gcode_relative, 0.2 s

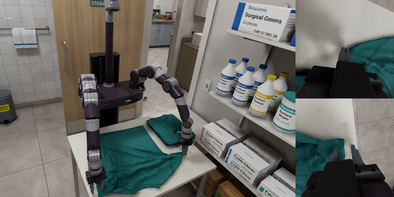R 575 -301 832, 13 0 -99, -1 -100 0, 40. L 567 314 840, 23 -8 -97, 9 -99 11, 1. Base. Camera 1285 -513 1815, -73 48 -48, 50 86 10

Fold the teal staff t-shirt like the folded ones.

T1 G91 G1 X-1.0 Y-0.2 Z9.0 A0.0 B0.1 C0.0 S80.0
T2 G91 G1 X0.0 Y0.0 Z0.0 A0.0 B0.0 C0.0 S0.0
